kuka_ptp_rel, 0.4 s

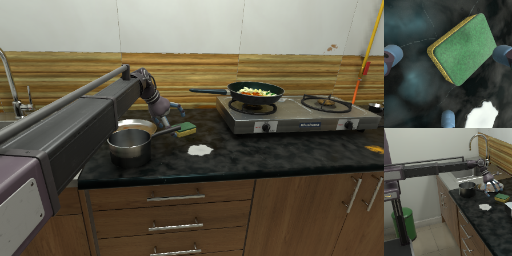R joints -78 238 206 -27 -69 114, 356 931 54, 49 27 -83, 78 -56 28, 107, tips 0 -62 147, 53 31 147, -53 31 147. Torso joints 603. Camera 298 -4 462, 14 90 -41, 99 -14 3

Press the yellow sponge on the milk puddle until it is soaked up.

PTP_REL {A1 -0.05, A2 -0.2, A3 -0.2, A4 -0.35, A5 0.20, A6 0.20}
GRIP(107.6)
SET_torso({t1 -7.6})
